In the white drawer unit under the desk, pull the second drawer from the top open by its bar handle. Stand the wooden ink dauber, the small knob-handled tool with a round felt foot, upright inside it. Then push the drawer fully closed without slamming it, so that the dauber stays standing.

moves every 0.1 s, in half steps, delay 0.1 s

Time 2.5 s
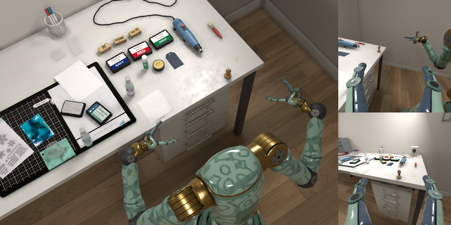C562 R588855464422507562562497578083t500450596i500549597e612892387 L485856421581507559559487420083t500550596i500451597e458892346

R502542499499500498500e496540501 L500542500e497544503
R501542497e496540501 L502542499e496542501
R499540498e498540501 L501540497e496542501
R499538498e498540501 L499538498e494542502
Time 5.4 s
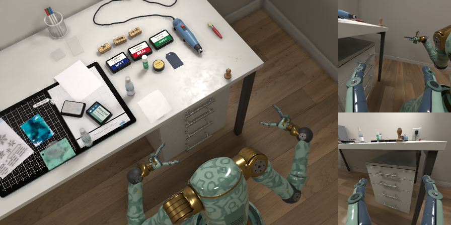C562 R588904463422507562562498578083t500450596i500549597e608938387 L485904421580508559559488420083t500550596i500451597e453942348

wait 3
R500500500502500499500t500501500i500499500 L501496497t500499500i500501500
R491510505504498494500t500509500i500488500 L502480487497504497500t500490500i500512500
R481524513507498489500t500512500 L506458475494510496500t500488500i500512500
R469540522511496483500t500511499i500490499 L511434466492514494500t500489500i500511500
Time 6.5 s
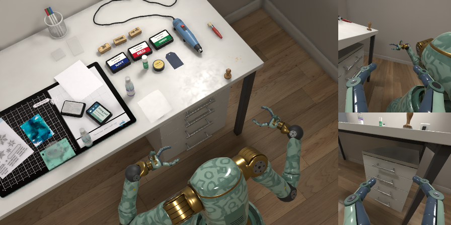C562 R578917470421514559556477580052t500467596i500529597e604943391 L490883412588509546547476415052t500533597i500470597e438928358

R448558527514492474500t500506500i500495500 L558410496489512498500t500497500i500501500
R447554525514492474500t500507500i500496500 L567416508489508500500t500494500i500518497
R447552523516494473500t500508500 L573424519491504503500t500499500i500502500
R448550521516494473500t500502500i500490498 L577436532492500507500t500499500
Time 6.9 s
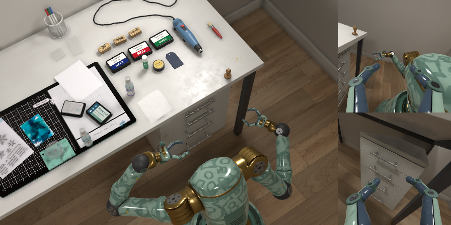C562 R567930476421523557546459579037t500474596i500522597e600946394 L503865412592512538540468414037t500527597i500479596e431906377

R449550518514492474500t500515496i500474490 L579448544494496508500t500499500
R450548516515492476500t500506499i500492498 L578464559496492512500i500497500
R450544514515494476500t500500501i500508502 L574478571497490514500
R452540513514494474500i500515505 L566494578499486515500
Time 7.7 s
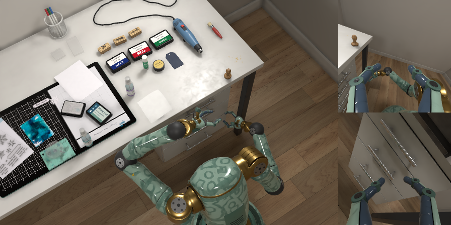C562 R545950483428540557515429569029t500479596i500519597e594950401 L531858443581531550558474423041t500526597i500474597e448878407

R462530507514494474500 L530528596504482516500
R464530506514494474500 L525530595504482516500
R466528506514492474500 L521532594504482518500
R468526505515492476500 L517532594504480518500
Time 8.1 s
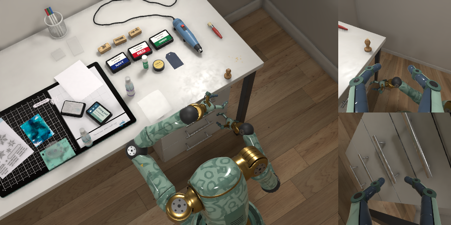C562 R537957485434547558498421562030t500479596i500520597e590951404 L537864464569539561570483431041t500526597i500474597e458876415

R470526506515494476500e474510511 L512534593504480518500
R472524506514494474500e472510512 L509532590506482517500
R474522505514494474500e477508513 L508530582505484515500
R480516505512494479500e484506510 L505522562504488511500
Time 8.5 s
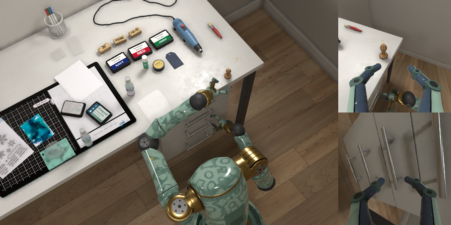C562 R531963486440553560479417552030t500479596i500520597e585953406 L539872485555545570580495440041t500526597i500474597e469875420

R486510503509496484500 L503514537503492508500
L502506516501496504500
R497500499
hold
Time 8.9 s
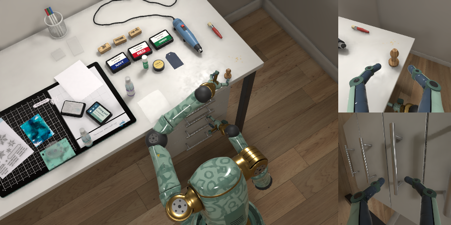C562 R529965487444555562470417547030t500479596i500520597e584954407 L540875492549547574583500445041t500526597i500474597e473875422

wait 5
L499496496
L498496494
R501496497
hold
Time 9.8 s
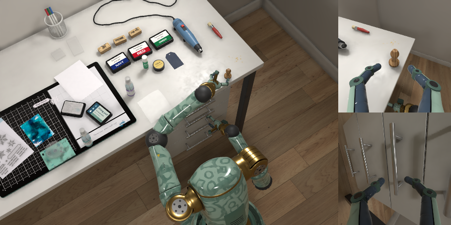C562 R529965487444555562470417547030t500479596i500520597e584954407 L540875492549547574583500445041t500526597i500474597e473875422

hold
hold
R493504505 L506504506t500495499i500507499
R485510512 L514510516500498500500t500482495i500526492
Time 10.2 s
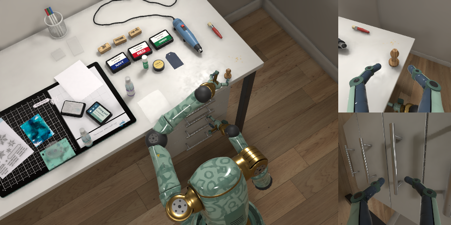C562 R529965487444555562470417547030t500479596i500520597e583954407 L540875493549547574583500445039t500525597i500475597e474875422

R480516520 L520518527t500493498i500510498
R476518523 L522520531t500503501i500496501
R478518523 L518518527
R481516517500498500500 L516514522
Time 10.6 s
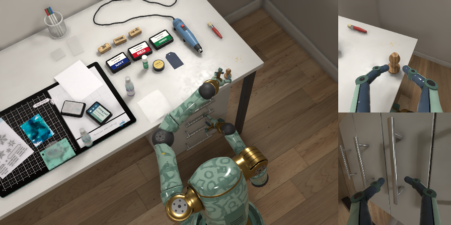C562 R524969492444555562470417547030t500479596i500520597e579955411 L545879499549547574584500445028t500521596i500482596e481877424

R483514517 L512510517
R483514517t500505500i500495500 L511508513t500495500i500504500
R484512514 L506504506
R487510511t500505500i500495500 Lt500495500
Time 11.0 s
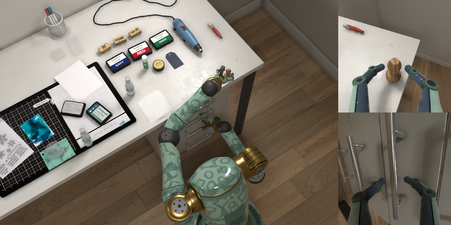C562 R520973496443555561470417547024t500483596i500517597e576955415 L547882502548547574584500445026t500519597i500482597e486878425

R494504506t500505500i500495500 Lt500495500i500505500
Rt500505500i500495500 L499498496t500496499i500506499
R500498500t500505500i500495500 Lt500483493i500523490
Rt500505500i500495500 Lt500495498i500506498
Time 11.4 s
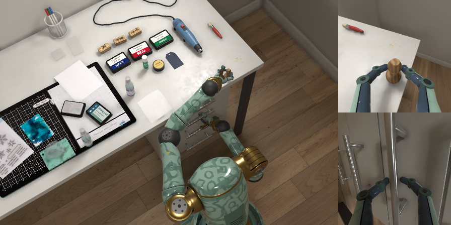C562 R519974497443555561470417547012t500489596i500512597e575955416 L547882502548547574584500445015t500513596i500487596e486878425

Rt500505500i500495500 Lt500490496i500514494
Rt500505500i500495500 Lt500484493i500521489
Rt500505500i500495500 Li500522489
R501498496t500501500i500495500 L499496496
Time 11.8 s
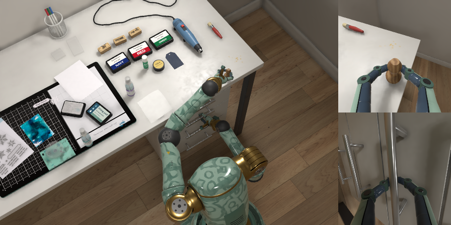C562 R519974497443555561470417547002t500494597i500506597e575955416 L547882502548547574584500445014t500512596i500487596e485878425

R506496487t500502499i500498499 L500484494t500486494i500521490
R515496476t500511494i500486491 L498470484t500487494i500520491
R527498456t500524483i500469472 L495462462i500519491
R538496440t500530471i500461446 L490464436t500488495i500518492
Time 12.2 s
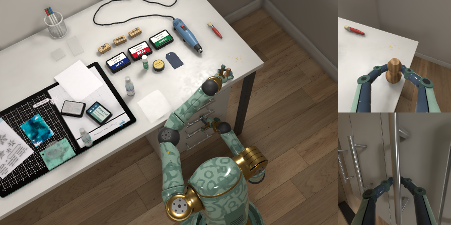C562 R522974493443555561470417547001t500497596i500508598e578955412 L546877499549547574584500445014t500512596i500487596e483875424

R547494424i500462444 L487490416
R551492418t500527472i500467454 L483518406t500489496i500517493
R552492420t500528470i500468457 L479548412500502500500
R551492418e544472421 L479566425i500516493
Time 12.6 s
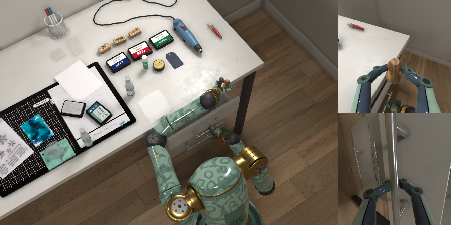C562 R532974477443555561470417547000t500497595i500499594e589952396 L543880481549546574584500445014t500513596i500487596e469876420

R551494418e543464419 L482582443498504501500t500490496i500515494
R551494418e547454424 L481592460t500491496i500513495
R551494418e549444429 L481598477500502500500i500512496
R549494419e549436434 L482600492500504500500t500492497
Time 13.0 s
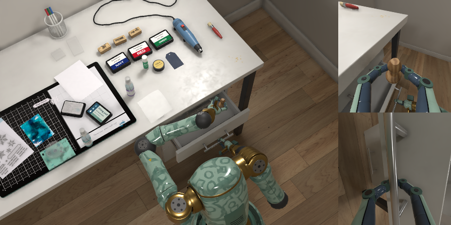C562 R543974460443555561470417547000t500495595i500499593e599942379 L539899472550547573583500444014t500513596i500487596e460888417

R548494426i500469458 L483600506i500511496
R542496434t500531469 L484600514500504500500t500493498
R532496448 L484600521t500494498i500510496
R523496464 L488598526500504500500
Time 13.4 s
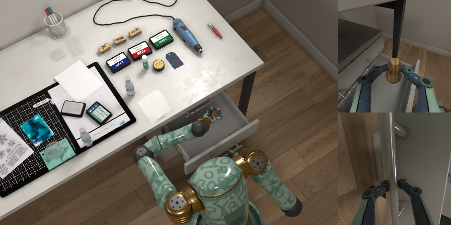C562 R551974447443555561470417547000t500495595i500498593e608929370 L536921475552547571581500441015t500513596i500487596e458903414

R512496481 L490590525i500509497
L492578520500504500500t500494498
L494558513e509524497
L496538506e506514498
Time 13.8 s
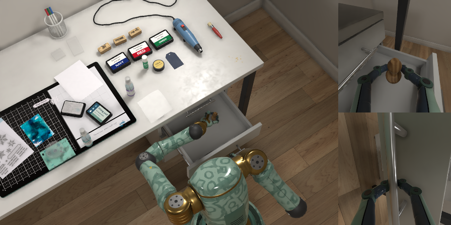C562 R553974444443555561470417547000t500495595i500498593e609926369 L534938480554547570579499439015t500513596i500487596e460912413

L498518501i500508497
hold
hold
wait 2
Rt500531470i500470459 L498516501i500510497
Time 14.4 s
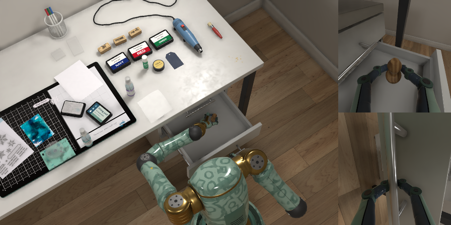C562 R553974444443555561470417547000t500495595i500498593e609926369 L534941480554547570579499439015t500513596i500487596e460913412

Rt500524481i500476474 L498536501503502501500
Rt500504496i500496495 L497560503
Rt500487501i500519504 L497578503e523556481
R501496497t500485501i500521504 L497586503t500495498i500508497e530566477
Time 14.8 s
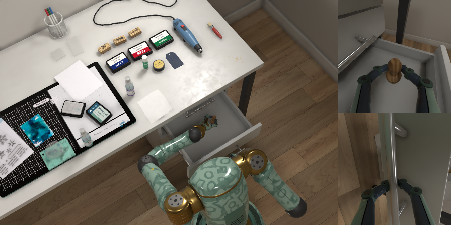C562 R553974445443555561470417547000t500493595i500500593e609926369 L533950481554547570579501438015t500513596i500487596e463921410

Ri500520503 L498580501i500507497e532560476
Ri500510501 L500560500t500496499i500506498e527544482
L499540498t500495498i500507497e521528486
L499524498t500492497i500511496e514518491
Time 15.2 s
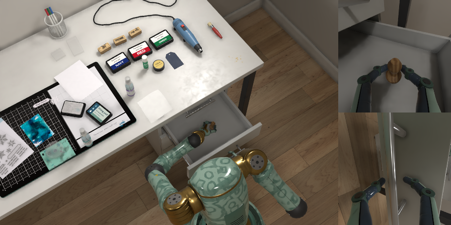C562 R553974444443555561470417547029t500480596i500519597e609926369 L533966482554547570579500438016t500513596i500487596e469931406

L499514498e509510495
L499506498t500491497i500513495e506504498
Li500514495e502500499
Lt500490496
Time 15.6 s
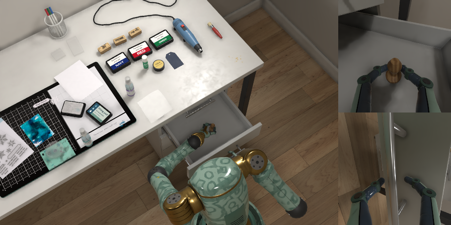C562 R553974444443555561470417547030t500479596i500520597e609926369 L533969481554547570579500438014t500513596i500487596e470932405

Lt500491497
Lt500493498i500510497
Lt500498499i500503499
Lt500501500i500499500
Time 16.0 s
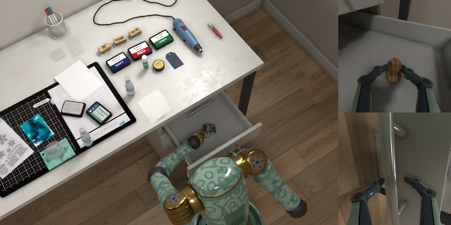C562 R553974444443555561470417547030t500479596i500520597e609926369 L533969481554547570579500438017t500514596i500486597e470932405

Lt500503500i500497500
Lt500505500i500495500
Lt500507500i500494500
Lt500505500
hold
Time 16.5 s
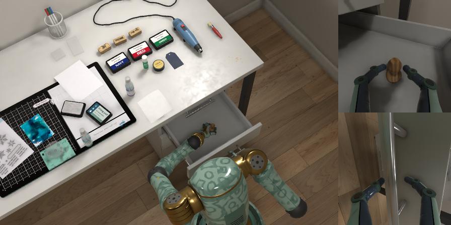C562 R553974444443555561470417547030t500479596i500520597e609926369 L533969481554547570579500439029t500520596i500480597e470932405

L499496498t500505500i500494500
L498484494t500507500i500493500
L494468489
L489450483
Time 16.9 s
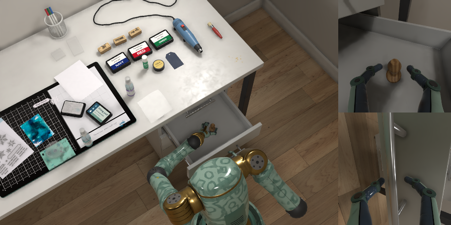C562 R553974444443555561470417547030t500479596i500520597e609926369 L532966481554547570579501438041t500527596i500474597e468932404

L486434478
L484422472
L482418466
L482422466
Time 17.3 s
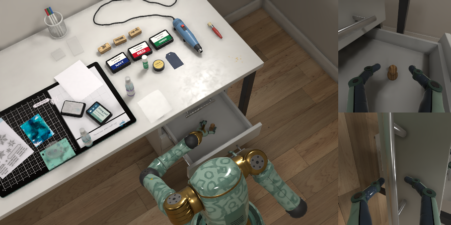C562 R553974444443555561470417547030t500479596i500520597e609926369 L529951475554547570579500439043t500528596i500473597e460928402

L484434467
L491452474
L494466483
L497482491
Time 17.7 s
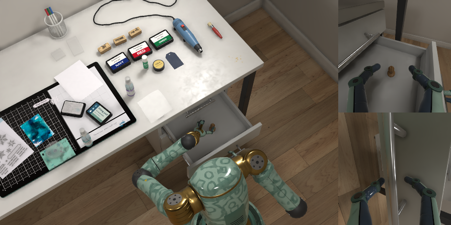C562 R553974444443555561470417547030t500479596i500520597e609926369 L526940470554547570579501439043t500528596i500473597e454925400

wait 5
L500498500
hold
hold
hold
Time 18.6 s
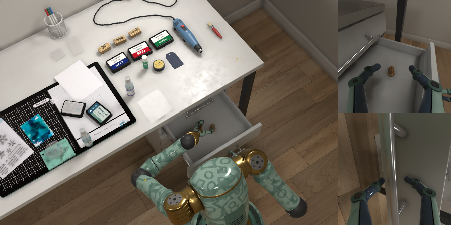C562 R553974444443555561470417547030t500479596i500520597e609926369 L526939470554547570579500439043t500528596i500473597e454924400

R493498509
R486498520
R480498533499502498500
R473498544
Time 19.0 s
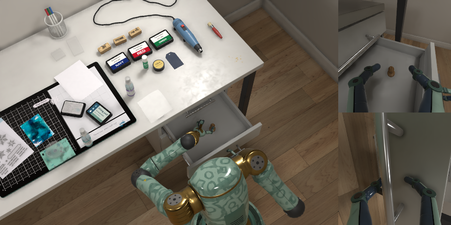C562 R550974448444556561470417548025t500479596i500515595e606931370 L526939469554547570579501438043t500528596i500473597e454924400

R463498558i500506502
R458500566i500508502
R453500572i500509502
R453498576i500509502
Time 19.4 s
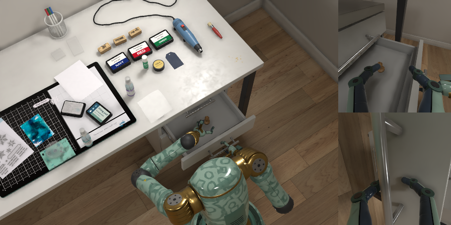C562 R542974461444556561470418548026t500479596i500516595e598943381 L526939470554547570579500439043t500528596i500473597e454924400

R451498577i500510502
R453498576i500511502 L501498497
R453498576i500511502
R452498574i500511502e446528575
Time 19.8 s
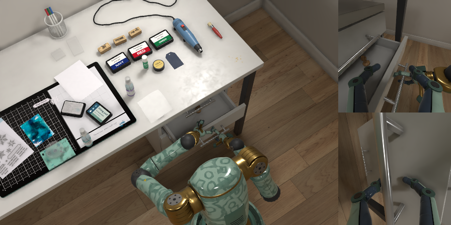C562 R532974478444556561470418548027t500479596i500517596e588952397 L526939469554547570579500439043t500528596i500473597e454924400

R453496572i500512502e446520570
R458496566e454512567
R465496555i500511501e463504558
R473498544i500511501e469502545
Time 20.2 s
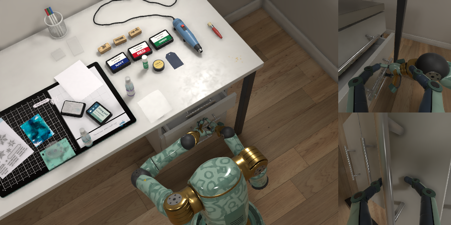C562 R523974492444556561470418548031t500479596i500521597e578955410 L526939470554547570579500439043t500528596i500473597e454924400

R481498530
R485498522
R487498517i500507500
R489498517
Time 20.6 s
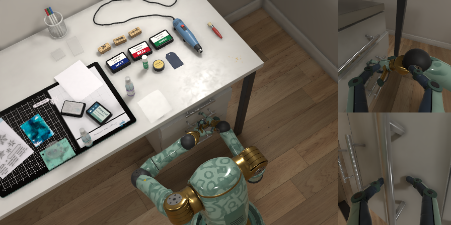C562 R520974497444556561470418548034t500479596i500524598e574955416 L526939469554547570579500438043t500528596i500473597e454925400

R490498514i500504500
R492498513i500501500
R494498508i500498500
R496500506500500500500i500500501
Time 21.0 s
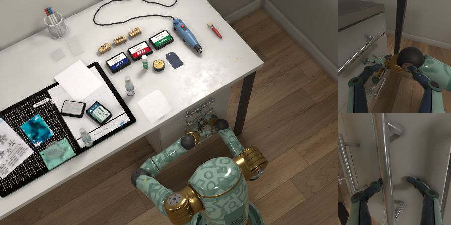C562 R518973500444556561470417548031t500479596i500521596e573954418 L526939469554547570579500438043t500528596i500473597e454925400

Ri500502501
Ri500503502
R501500497t500497500i500507502
R509496488i500508502
R515490478t500495500i500512501
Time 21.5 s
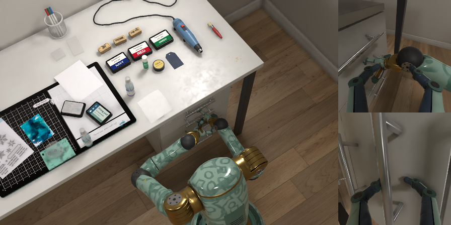C562 R518973500444556562470417547032t500478596i500520597e573955418 L526940470554547570579500439043t500528596i500473597e454925400

R525484468t500495500
R531476461i500503499
R537466455i500499499
R544458450
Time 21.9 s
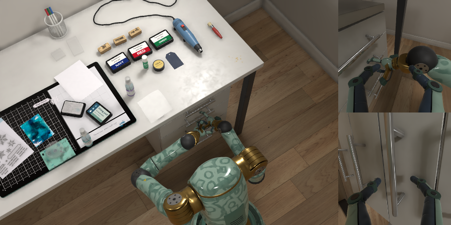C562 R524969493444556561470417548046t500473596i500529597e580955411 L526939469554547570579500438043t500528596i500473597e454925400

R544456450
R539458454i500499500
R530468466
R521478476
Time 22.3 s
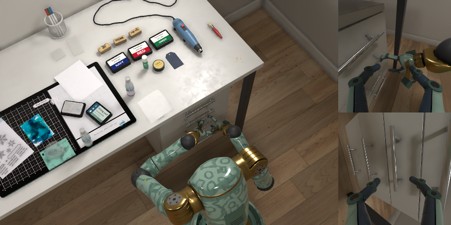C562 R532961483444556561470417548045t500472596i500528597e588952403 L526939469554547570579500438043t500528596i500473597e454925400

R510488488
hold
hold
hold
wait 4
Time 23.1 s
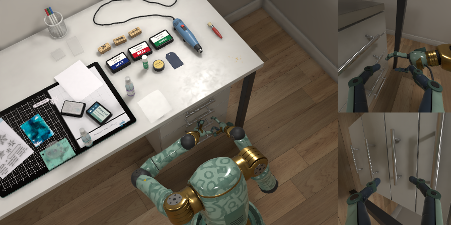C562 R534959481444556561470417548044t500472596i500527597e589952402 L526939469554547570579500438043t500528596i500473597e454925400

hold
hold
R501498497
hold
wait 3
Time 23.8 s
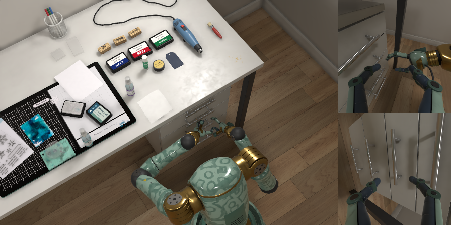C562 R534959481444556561470417548044t500472596i500527597e590952402 L526939469554547570579500439043t500528596i500473597e454925400

done
